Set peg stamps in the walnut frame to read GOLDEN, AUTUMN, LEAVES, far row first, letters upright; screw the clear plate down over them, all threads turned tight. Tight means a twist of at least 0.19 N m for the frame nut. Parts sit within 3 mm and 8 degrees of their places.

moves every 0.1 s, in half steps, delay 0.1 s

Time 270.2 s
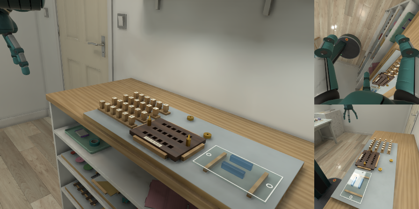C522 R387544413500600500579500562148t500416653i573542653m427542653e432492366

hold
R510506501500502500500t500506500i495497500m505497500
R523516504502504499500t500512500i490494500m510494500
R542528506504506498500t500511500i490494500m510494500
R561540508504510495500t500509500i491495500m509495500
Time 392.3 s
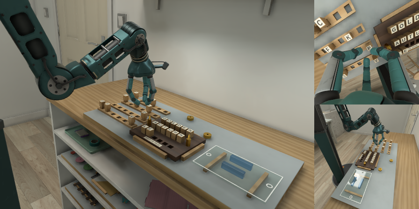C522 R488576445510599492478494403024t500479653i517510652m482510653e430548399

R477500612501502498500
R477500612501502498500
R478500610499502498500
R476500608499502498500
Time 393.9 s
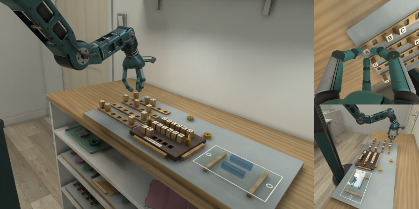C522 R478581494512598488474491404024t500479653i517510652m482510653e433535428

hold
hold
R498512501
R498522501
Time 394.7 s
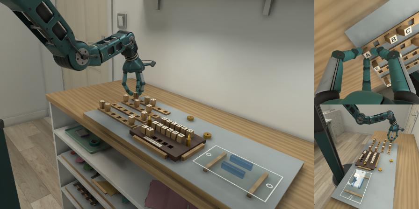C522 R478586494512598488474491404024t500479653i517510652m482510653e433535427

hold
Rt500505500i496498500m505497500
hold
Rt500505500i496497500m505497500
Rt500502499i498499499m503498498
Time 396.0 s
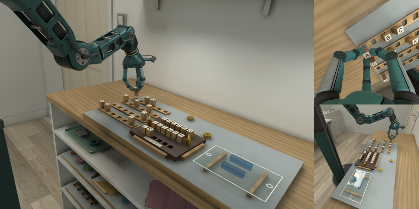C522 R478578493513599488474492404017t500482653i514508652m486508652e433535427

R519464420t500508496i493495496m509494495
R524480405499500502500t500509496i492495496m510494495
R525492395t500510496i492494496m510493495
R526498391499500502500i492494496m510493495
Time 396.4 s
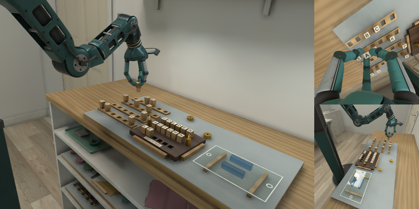C522 R482570477512599489474492404017t500482652i514508652m486508652e434539419

R525500393i492494496m510493495
R527502393499500502500i492494496m510493495
R527502393i492494495m510493494
R525500393499500502500i492494495m510493494
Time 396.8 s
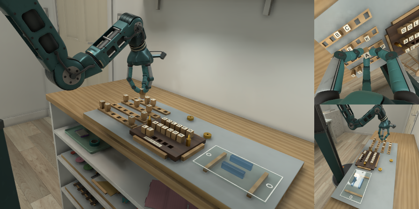C522 R488569454511599490475493404017t500482653i514508652m486508652e434545406

R525500393t500508496i494495496m508494495
R527500395500500500500t500507497i495496498m507494497
R527502395499500502500i496496498m506495497
R525500393499500502500i495496498m506494497
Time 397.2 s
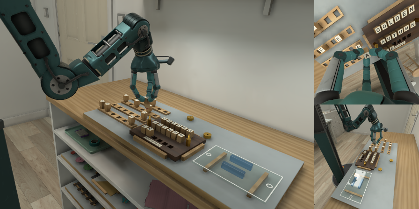C522 R493569432511599490475493403017t500482653i514508652m486508652e433547396

R524504397i495496497m506494496
R525512401500500500500i495496497m506494496
R519526422i495495497m506494496
R512540453499498502500i495496498m506494497
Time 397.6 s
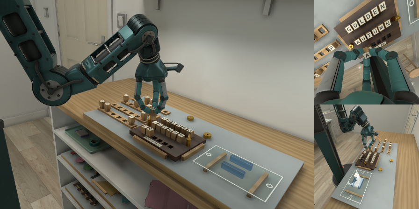C522 R499571409510599491475494403017t500482653i514508652m485508652e434548388

R506544481i496496498m506494497
R502540494500500500500i496496498m506494497
R498528499i495495498m506494497
Ri495495497m506494496
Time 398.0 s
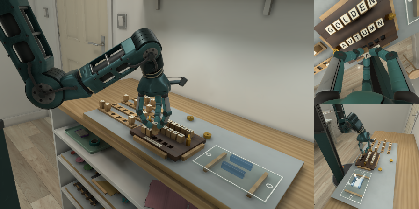C522 R500579403509599492476494403017t500482653i514508652m485508652e431549385

Ri496495497m506494496
Ri496496497m506494496
Ri496496498m506494497
R500500500500496500500t500508496i496496498m506494497
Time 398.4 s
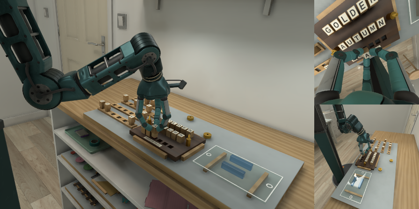C522 R500581403509599492476494403017t500482653i514508652m485508652e431549385

R500502500502490499500i496496498m506494497
R502504499503488497500i496495498m506494497
R501506498i496495498m506494497
R500510500i496495498m506494497
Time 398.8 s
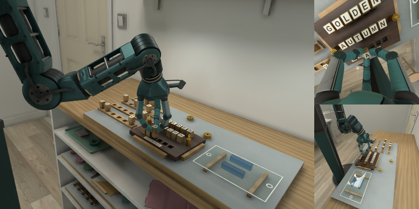C522 R500581403511599493481495402017t500482652i514508652m485508652e430549385

R500516500i496495498m506493497
R500518500i496495498m506493497
R500516500i496495498m506493497
R500510500t500504498i498498498m503497498
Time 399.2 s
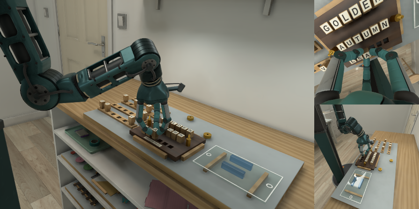C522 R500584403511599493482496402017t500482652i514508652m485508653e429550384

Rt500501500i500500499m500500499
Rt500499500i501501500m499501500
Rt500498500i502501500m499501500
Ri502501500m498501500
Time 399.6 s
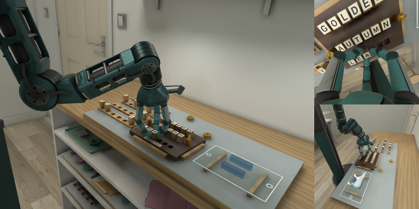C522 R500585403511599494482496402020t500481653i515509652m484509652e429550384

Rt500497500i503501500m498501500
Rt500497500i503502500m497502500
Ri503502500m497502500
hold
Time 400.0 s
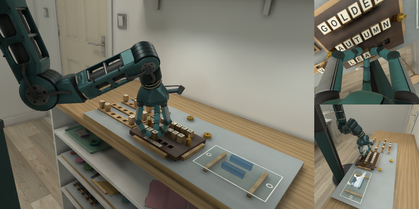C522 R500585403511599494482496402025t500478653i518510652m482510653e429550384

hold
R500494500
R500484500
R496470507
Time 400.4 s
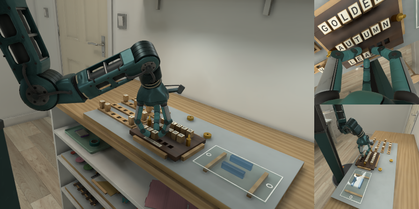C522 R500584403511599494482496402029t500477653i520511652m480512653e429550384

R487460517500502500500
R470462537498504499500t500501499m501499499
R453474559496504499500t500505498i496497498m506497497
R441486574496504499500t500502500i499500500m502499500
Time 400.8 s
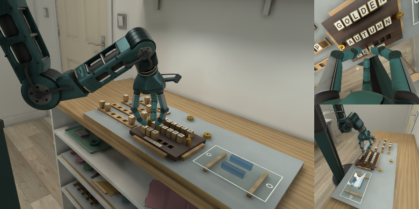C522 R496577408512599492480495402028t500478652i520511652m481511652e429550386

R435496579496506499500t500501500i499499500m501499500
R441506574498506499500t500503499i496497499m504498499
R447516566498504499500t500499500i501500500m499500500
R463524547498504499500t500502499i497498499m503498499
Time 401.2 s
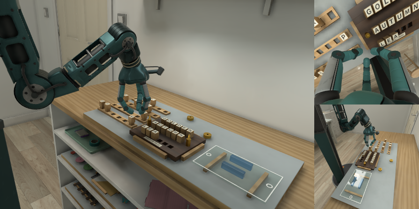C522 R483577424512599489476492403021t500481651i516509651m484509651e421551389

R480526525498504499500t500497501i503502501m497502501
R493520508t500501500i498499500m502499500
Rt500504499i494497498m506497498
Rt500507497i491495496m509495496
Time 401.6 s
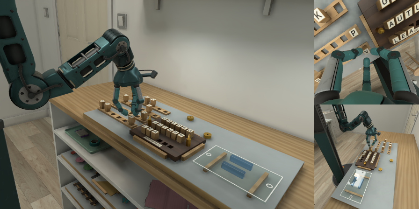C522 R479581429512598487474491404021t500480651i517510651m484509651e417552389

Rt500498501i503502501m497502501
R500500500i506503503
R500506500
R500518500
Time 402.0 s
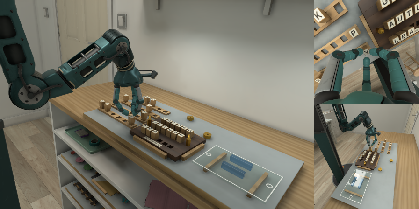C522 R479581429512598488474491404021t500480652i516509652m484509651e417552389

R500522500
R500520500
R500512500m499500501
hold
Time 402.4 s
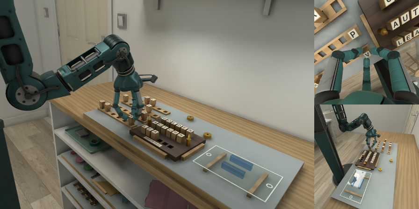C522 R480586429512598488474491404024t500479652i518510652m483510652e415552388

hold
R500500500t500502500i498499500m502499500
Rt500504500i496498500m505497500
Rt500504500
Rt500504500i496497500m505497500
Rt500502499i496498498m504498498
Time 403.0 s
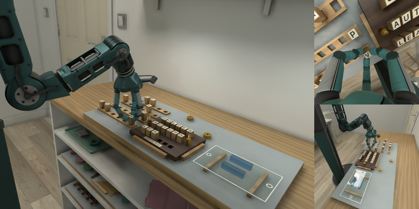C522 R479586429512598488474491404020t500482653i516509653m484509653e415552388

Rt500505497i492496495m508495495
Rt500508495i489493493m512493492
Rt500508497i492495496m509495495
R500498500t500507497i496497498m506496497
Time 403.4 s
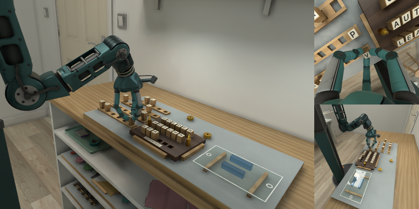C522 R479586429512598488474491404017t500482652i513508651m486508652e415552388

R500486500
R501470498m506496497
R507450492i495497498m506496497
R516436482502500501500
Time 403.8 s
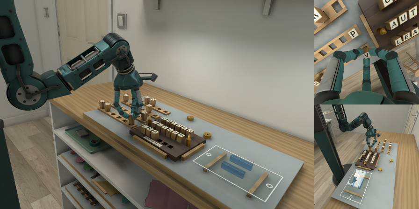C522 R479583429512598488474491404017t500482652i514508651m486508652e416552389

R535440460i495496498m507495497
R552456438501500502500t500508497i494495497m508494496
R565474421501498502500t500507497i495496497m506495496
R571490415501498502500i496496498m506495497
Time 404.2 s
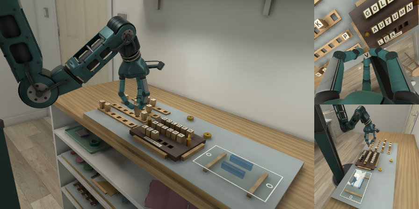C522 R486571421512599489474493404017t500482652i514508652m486508652e424550390

R571502415501500502500i496496498m506495497
R566514419501500502500i496496498m506495497
R546530443i495496497m506494496
R526544468500500500500i495496497m506494496
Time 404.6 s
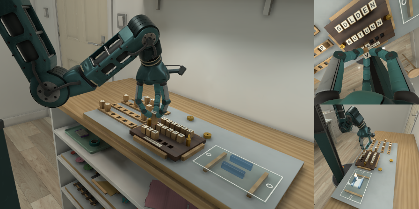C522 R501571403510599491475494403017t500482652i514508652m485508652e435548386

R507546490t500508497i494495497m507493496
R501536498500500500500t500509496i494494497m508493496
R498520501t500508496i495495497m507493496
R500506500t500507497i497496498m505494497
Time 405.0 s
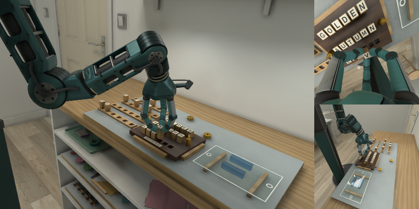C522 R504580399509599492475494403017t500482652i514508652m486508652e434548384

Ri497496498m505494497
Ri497496498m505494497
R500500500500498500500i497496498m505494497
R500500500502494501500i497496498m505494497
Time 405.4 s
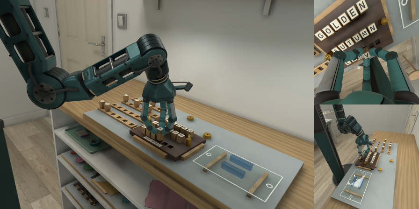C522 R504581399509599492475494403017t500482652i514508652m486508652e434548384

R501500498504490501500i497496498m505494497
R501504498502492501500i497496498m505494497
R500508500i497496498m505494497
R500514500i497496498m505494497
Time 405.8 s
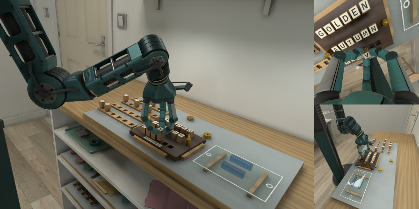C522 R504581399509599494481495402017t500482652i514508652m486508652e435548383

R500516500i497496498m505494497
R500516500t500508496i497496498m504494497
R500514500t500506498i498497499m503495498
Rt500502499i499499499m501498499
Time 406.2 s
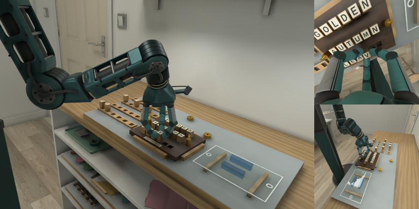C522 R504584399509599493481495402017t500482652i514508652m485508652e434548383

R500504500t500499500i501500500m499500500
Rt500499500i501501500
Rt500498500i502501500m499501500
Rt500498500i502501500m498501500
